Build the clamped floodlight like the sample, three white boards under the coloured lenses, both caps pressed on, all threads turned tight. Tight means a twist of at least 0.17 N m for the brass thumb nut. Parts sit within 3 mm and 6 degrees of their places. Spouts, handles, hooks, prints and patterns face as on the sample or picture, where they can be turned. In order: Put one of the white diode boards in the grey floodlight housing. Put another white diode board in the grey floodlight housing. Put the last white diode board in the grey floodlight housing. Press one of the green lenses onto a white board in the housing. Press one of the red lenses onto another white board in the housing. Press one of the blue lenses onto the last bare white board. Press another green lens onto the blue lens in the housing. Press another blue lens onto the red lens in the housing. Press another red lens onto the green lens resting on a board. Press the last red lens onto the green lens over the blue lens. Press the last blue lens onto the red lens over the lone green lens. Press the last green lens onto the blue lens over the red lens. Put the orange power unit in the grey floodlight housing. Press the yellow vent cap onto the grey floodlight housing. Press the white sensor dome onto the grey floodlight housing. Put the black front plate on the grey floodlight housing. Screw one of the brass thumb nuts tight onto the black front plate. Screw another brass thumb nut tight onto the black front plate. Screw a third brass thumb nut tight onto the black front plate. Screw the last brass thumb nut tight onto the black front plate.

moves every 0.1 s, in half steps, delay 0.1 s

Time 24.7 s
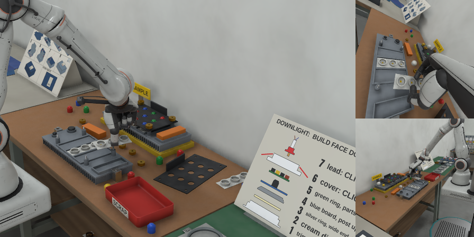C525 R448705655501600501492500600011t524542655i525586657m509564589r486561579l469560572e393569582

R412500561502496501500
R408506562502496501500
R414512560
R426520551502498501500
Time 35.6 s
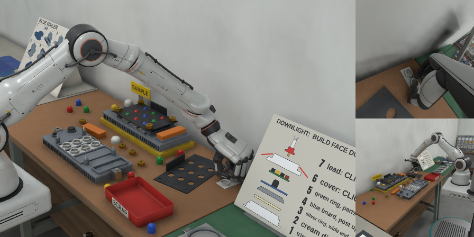C525 R551726627502600499592497462011t524542654i525588656m509561596r486557586l470557578e440604600

R498492500m500500496r499501496l500501497
R496478501
R490452502m500501497r500501497l500501497
R480430503
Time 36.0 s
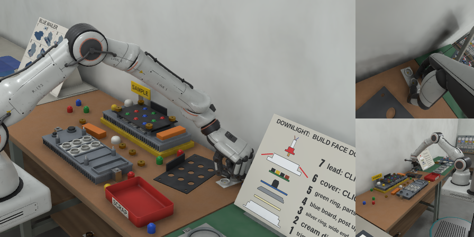C525 R551724627502600499592498461011t524542654i525588656m509562591r486558582l469559574e439603600

R455424509500498500500m500502498r500502498
R430430517
R413442521
R404456521
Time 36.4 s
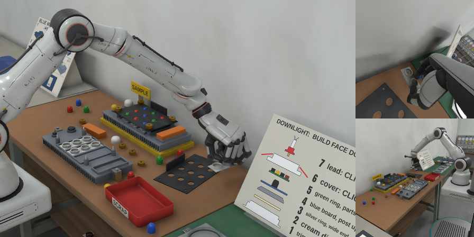C525 R542709629503600499593497462012t524542655i525588656m509563589r486560580l469559572e429592598

R398468523499498502500
R395476526
R393484524
R391490525501498504500
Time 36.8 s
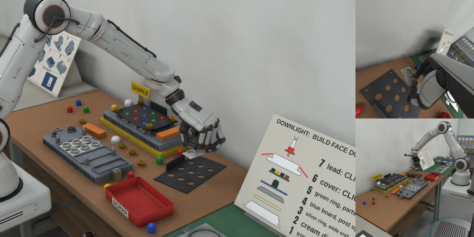C525 R520702634504600499593496463012t525542655i525588656m509564589r486560579l469559572e414580596

R393494524
R393496524499498502500
R395498524499498502500
R391500525501498504500
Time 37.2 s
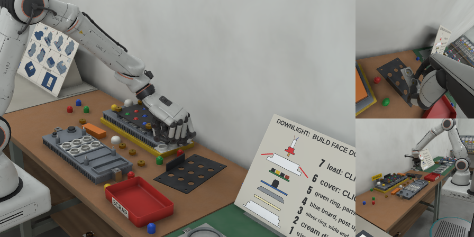C525 R497700639504600499593496464012t525542655i525588656m509564589r486560579l469559572e401574594

R391500525501498504500
R392500522
R393500524499496504500
R393502524
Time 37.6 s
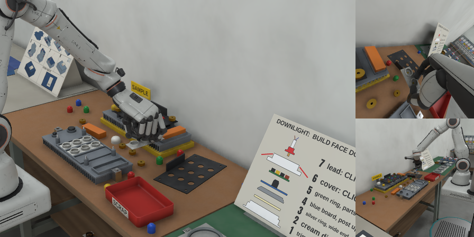C525 R474700645504600499594496465012t525542655i525588656m509564589r486560579l469559572e390570591

R393504524
R393508524501498504500
R395516524
R402526522
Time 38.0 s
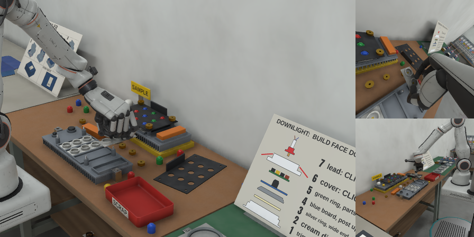C525 R450701650504600499594496467012t525542655i525588656m509564589r486560579l469559572e383568589

R420538517
R441548512499498504500
R468542506
R488530501
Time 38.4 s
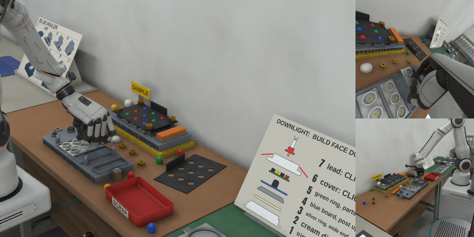C525 R433709654504600499595496468012t525542655i525588656m509564589r486560579l469559572e380569594

hold
hold
hold
R500500500
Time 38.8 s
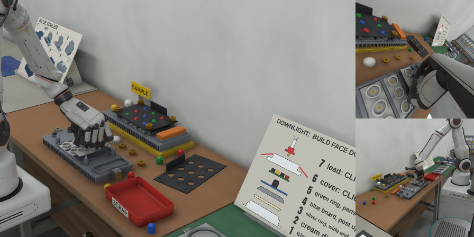C525 R431712654503600499595497468012t525542655i525588656m509564589r486560579l469559572e380570597

hold
R501500498502496500500
R501502496502492500500
R499502496500492500500
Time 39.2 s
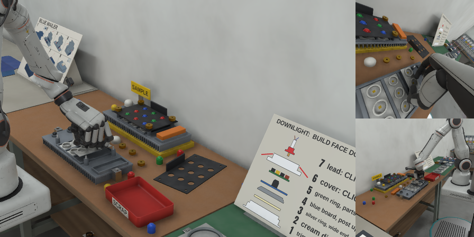C525 R431713655503600499595497469012t525542655i525588656m509564589r486560579l469559572e380570597

R499502496500492500500
R500504498
R501508498
R501510498
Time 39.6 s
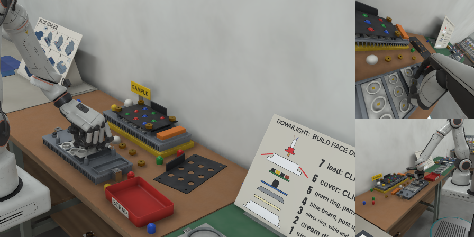C525 R431714654502600500597498475012t525542655i525588656m509564589r486560579l469559572e380570596

R501510498
R500510500
R500510500
R500510498
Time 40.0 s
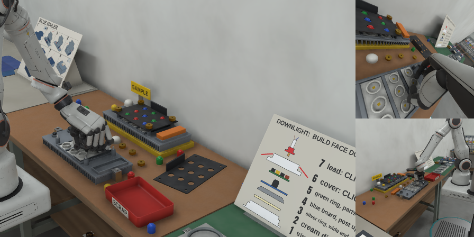C525 R431716654502600500597498474012t525542655i525588656m509564589r486560579l469559572e381571598

R500508498
R500498498
hold
hold
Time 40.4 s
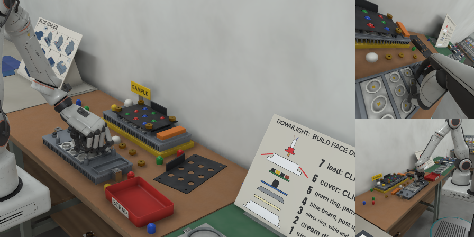C525 R431717654503600500597497475011t523543654i525588656m509564589r486560579l469559572e381571599

R500500502
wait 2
Rt504513495i502487494r499501500
R500498502t502506498i501494498r500501500
Rt500499500i501500500r500499500
Ri500501500r500499500
Rt500498500i500502500
R500498500t500497500i499503500
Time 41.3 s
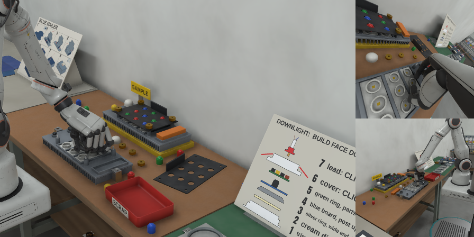C525 R431717654503600500597497475011t523543654i526588656m509564589r486560580l469559572e381571599

R500488498t500496500i500505500
R500476498500498500500t500497500i499505500m500499503r500499502l500499502
R493454496500490500500t501498500m500499508r500499505l500498505
R482436494500482500500t501500500m500500510r500499505
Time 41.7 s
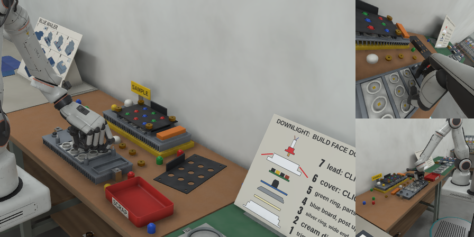C525 R431715654503600500597497475017t523539654i525593656m509563589r486559580l469559572e380570597

R462442487500478500500m500500509r500499509l501498507
R449464484500478502500m499500508l501500505
R457492486500484502500m499499506r500499506l500501504
R477508491499492502500r500500503l500500502
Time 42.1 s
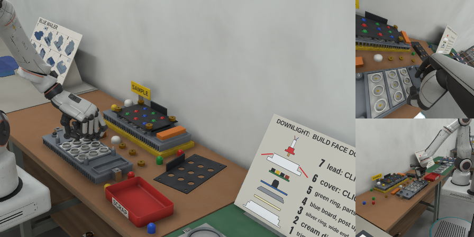C525 R424703652503600500599497490018t524539654i524595656m509563601r486557589l469556580e375566580

R491512496499496502500r500500503l500500502
R498504499m500500501
R500500498500500500500l501499502
Rl501499501
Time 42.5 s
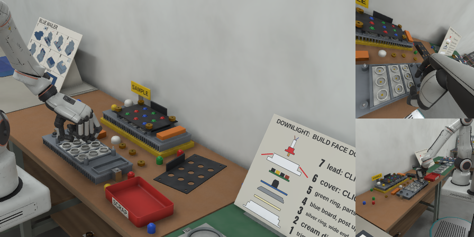C525 R421705651502600500600498495017t524539654i524595657m508562605r486557593l469557583e375566579

Rl501499501
hold
hold
R504500499
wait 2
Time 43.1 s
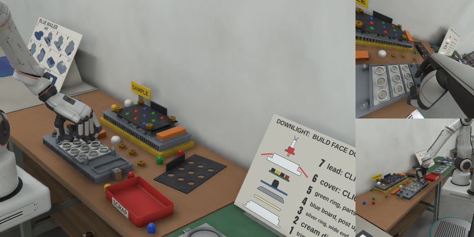C525 R421705651502600500600498494017t524539654i524595657m508562605r486557594l470556584e375566579

hold
Rt500499502i500501503m500500502
Rt501491512i499512514m499501517
Rt500474521i502531521m498515545
Rt499455519i507545517m498555566
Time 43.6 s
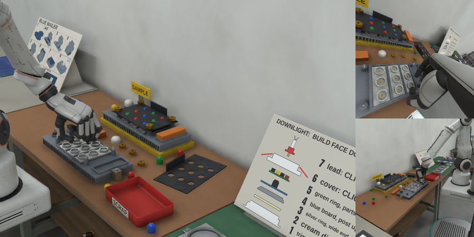C525 R421705651502600500600498494026t524534662i523603667m508561615r486557594l470556584e375566580

Rt500457509i506537506m499583553
Rt498472500i508517500m502561527
Ri505507498m503534503
Rt498495499m502514499
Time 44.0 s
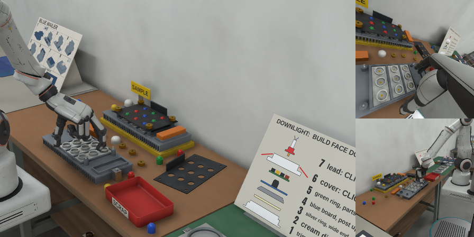C525 R421705651502600500600498494132t523487676i532645678m508638679r486557594l470556584e375566580

hold
hold
hold
R500492502t500505501i500491501m500493500
R500486508500498500500t500511501i500485501m500487500
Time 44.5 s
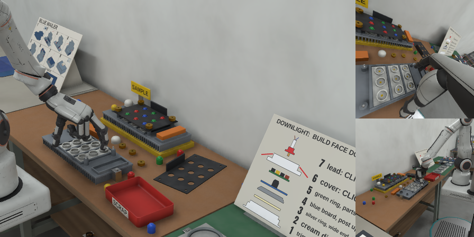C525 R421705651502600500600498494136t522484675i534648677m509649678r486557594l470556584e375566580

R497482523500496500500t500516501i500486500m500487500
R497482540500494500500t500514500i500488500m500487500
R495486555500490500500t500513500i500488500m500487500
R493488565500488500500t499513500i500486500m500488500
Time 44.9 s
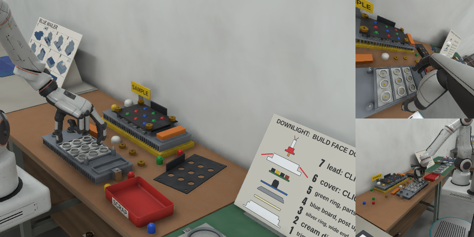C525 R420702656503600500600497497111t522500676i534631678m509634678r486557594l470556584e375566580

R492490570500490502500t500515500i500487500m500488500
R493494572502488501500t500513500i500487500m500488500
R493496572502486500500t500511500i500488500m500488500
R492496570502486500500t500510500i500488500m500488500
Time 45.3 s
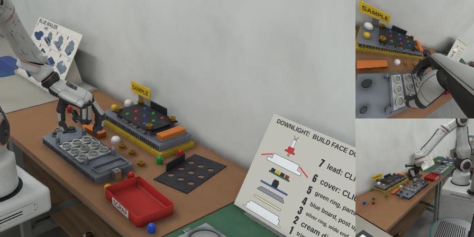C525 R419700672502600500600498506078t522516676i534615678m509619678r486557594l470556584e376568589

R492498570502488501500t500509500i500488500m500488500
R492498570502488501500t500509500i500488500m500488500
R493498572502486500500t500509500i500489500m500489500
R492498570502484500500t500509500i500495500m500489500
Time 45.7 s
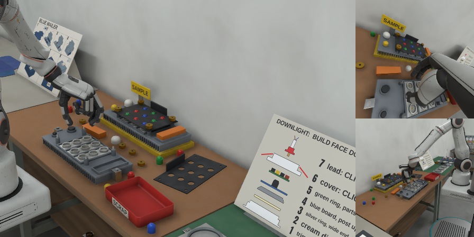C525 R417700688502600500599498515052t521528676i534599678m509603678r486557594l470556584e376571599

R494498569502484501500t500510500i500497500m500496500
R493498572502486501500t500503500m500496500
R492498570502486500500t500503500
R492498570502484500500i500499500
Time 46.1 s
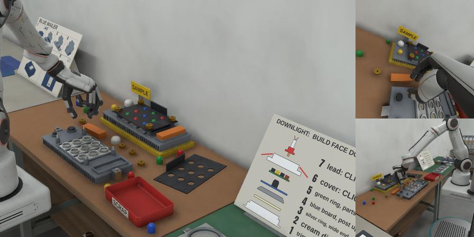C525 R415700704501600499596499526034t522538677i534593678m509594678r486557594l470556584e377575608

R494496567502486501500t501511498i499494499m500495499r500500497l500500498
R492498570502486501500t500502500i500499500m500499500r499500500l500500501
R492498570502486500500t500510498i499496499m500496499r500500498l500500499
R492498570502484500500t499496501i500503501m500502501r500500502l500500502
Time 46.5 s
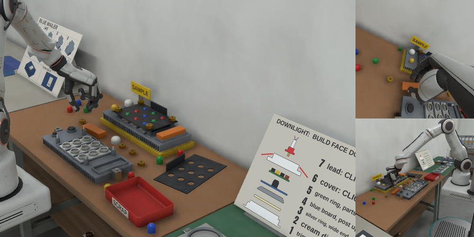C525 R413699720501600499593499537024t522544676i533589677m509590677r486557592l470556583e377580617

R494498567502486501500
R494498569502486501500
R492500570502486501500
R492502570504488499500
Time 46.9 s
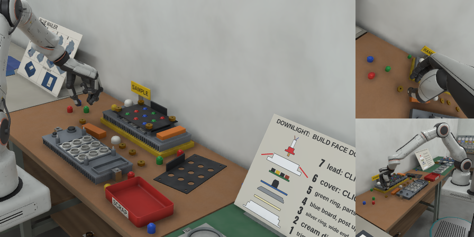C525 R412700736501600499588500547029t521541676i533592678m509592678r486557594l469556585e377587627

R492504568504488499500
R492506570502488501500
R494512567502488501500
R495520563502490500500
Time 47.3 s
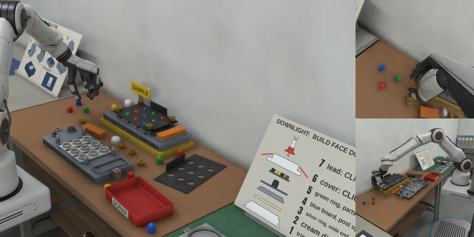C525 R410701752501600499583500555029t521541677i533592678m509592678r486557594l469556585e378596636

R495528548502492500500
R497530532504492501500
R499524515
R501516504
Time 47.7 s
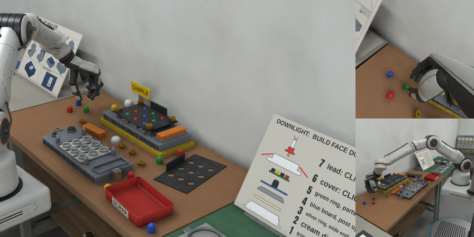C525 R409707764501600499579500561030t521541677i533592678m509592678r486557594l469556585e378607644

R500506498502500500500
hold
hold
R501498498
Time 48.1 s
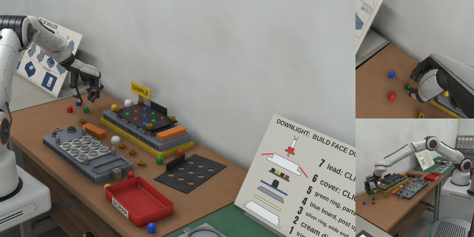C525 R409710765501600500579500562030t521541677i533592678m509592678r486557594l469556585e378608645

R501500498
R501510496
R501520494
R501528494
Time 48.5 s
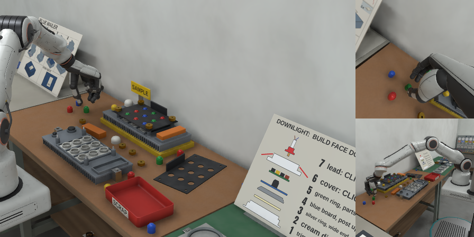C525 R409711765501600500579500562030t521541677i533592678m509592678r486557594l469556585e379608645

R501530496
R499528496
R500520498t500503500i500496500m500497500
R500510498t500505500i500494500m500495500
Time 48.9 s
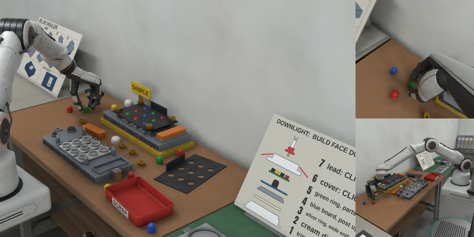C525 R409718764501600500579500562029t521541677i533592678m509592678r486557594l469556585e379611646

R501504496t500505500i500494500m500495500
Rt500505500i500494500m500494500
R500498498t500504500i500494500m500495500
Rt500504500i500493500m500494500
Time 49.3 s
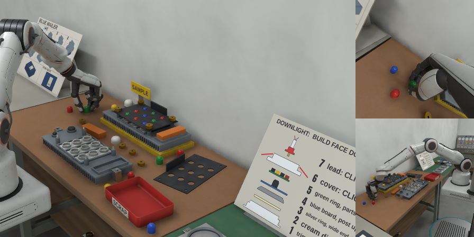C525 R409719764501600500579500562018t521546677i533585679m509585678r486557594l469556585e379612647

Rt500502499i500498499m500499499
Rt501506498i500497498m500498498r500500498l501500498
Rt501510497i499497498m500497498r500500496l501501496
Rt501511497i499495498m500496498r500500496
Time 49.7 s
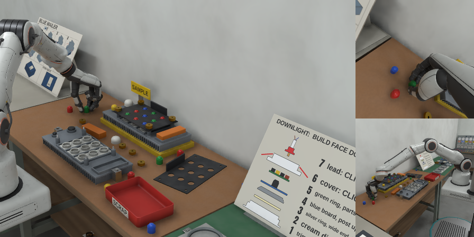C525 R409720764501600500579500562015t521546677i534583678m509584678r486557593l470556584e379612647

Rr500500496l501501496
Rm500495498r500500496l501501497
R501498498r500500496l501501497
Rr500501496l500501497
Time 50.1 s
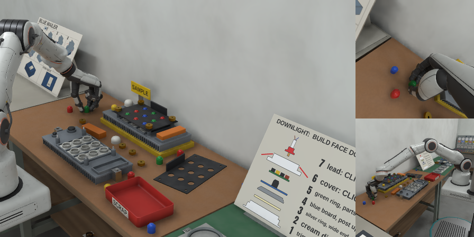C525 R409720764501600500579500562014t521547676i534583678m509584678r486557588l470557579e379612647

Rr500501496l500500497
R499496496r500501496l500501497
hold
Rr499501497l500501497
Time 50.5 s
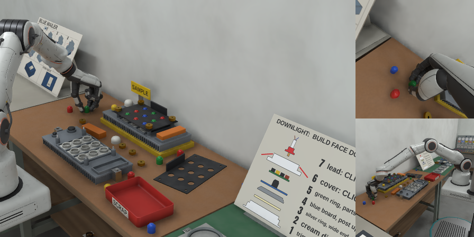C525 R409720764501600500579500562014t521547676i534583678m509584678r486558583l470558575e379612647

hold
Rr499502498
hold
R500492498
R499480496r500502499l500500499
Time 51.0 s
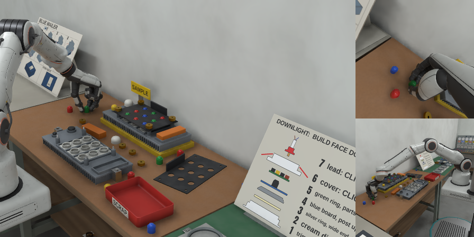C525 R409719764501600500579500562014t521547676i534583678m509584678r486560580l469559573e379612647

R500462490
R501446477500502500500
R499438455500504500500
R498444426500504500500
